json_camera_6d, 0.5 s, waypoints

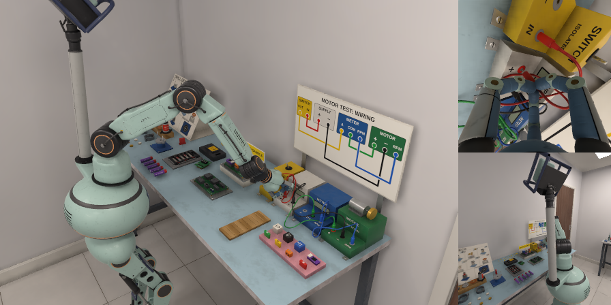R 237 154 1633, 61 39 69, 55 -83 -2, 1, tips 0 -6 129, 9 4 132, -9 4 132. Base. Camera 998, -2 -88 -48
{"arm": {"position": [0.237, 0.154, 1.633], "rotation": [-0.567, -0.391, 0.725, 0.554, -0.833, -0.016], "gripper": 0.001, "thumb": [0.000, -0.006, 0.129], "index": [0.009, 0.004, 0.132], "middle": [-0.009, 0.004, 0.132]}, "base": [0.000, 0.000, 0.000]}

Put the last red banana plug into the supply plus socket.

{"arm": {"position": [0.238, 0.166, 1.640], "rotation": [-0.566, -0.392, 0.725, 0.556, -0.831, -0.015], "gripper": 0.007, "thumb": [0.000, 0.005, 0.122], "index": [-0.013, -0.007, 0.112], "middle": [0.013, -0.007, 0.113]}, "base": [0.000, 0.000, 0.000]}
